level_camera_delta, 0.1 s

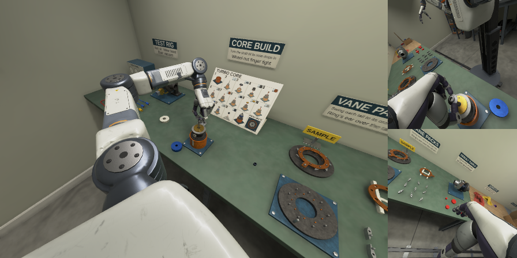R 530 246 -362, 0 100 0, 84 0 54, 96, tips 15 -12 123, 21 106 124, 4 106 125, -13 107 122, -28 104 102. L 22 384 476, -18 98 -11, -52 0 85, 13, tips 17 -25 107, 18 -61 108, 7 -44 68, -10 -41 60, -21 -40 55. Base. Head 57 43. Camera 1422, 0 69 73, 100 0 0

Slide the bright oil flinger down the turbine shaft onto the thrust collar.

R500500500 L501502498500500500497t500499499i501504498m500500500r500500500l501500500 B500500500 E499500
